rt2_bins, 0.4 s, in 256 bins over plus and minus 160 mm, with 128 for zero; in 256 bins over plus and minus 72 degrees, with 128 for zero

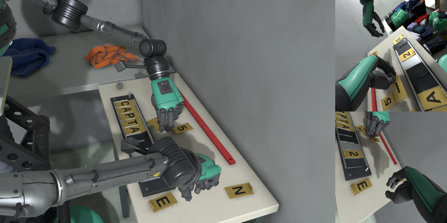R 421 -324 74, 4 2 -100, 76 65 4, 11, tips 15 34 124, 23 59 125, 6 59 125, -10 40 66, -22 39 59. L 436 -68 68, 1 3 -100, -7 100 3, 0, tips 15 -42 123, 24 -55 125, 6 -56 125, -10 -42 56, -22 -42 51. Camera 228 -741 608, 26 78 -57, 95 -32 0

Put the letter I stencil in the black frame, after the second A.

0 128 128 128 128 128 128 227 128 128 128 128 128 128 128 128 128 128 128 128 128 128 128 95 141 128 129 128 58 255 128 128 128 128 128 128 128 128 128 128 128 128 128 128 128
